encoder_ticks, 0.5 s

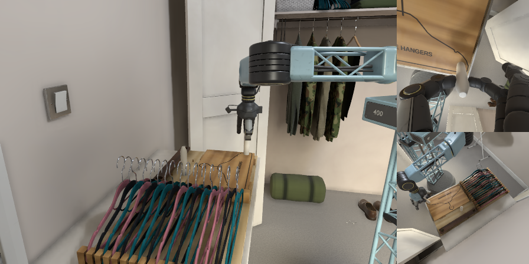R joints 4 87 -79 109 91 75 -5, 413 -525 116, -3 -5 -100, -31 -95 6, 20, tips 0 -24 157, 30 95 176, 0 19 159, -30 95 176. Torso joints 630. Base. Camera 948 653 541, -23 -93 -30, -97 25 -1
2096,3042,1150,3286,3082,2906,1992,20,0,-24,157,30,95,176,0,19,159,-30,95,176,630,0,0,2048

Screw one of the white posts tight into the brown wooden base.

2108,3060,1155,3265,3072,2927,2523,5,0,-12,151,30,95,176,0,1,150,-30,95,176,644,0,0,2048
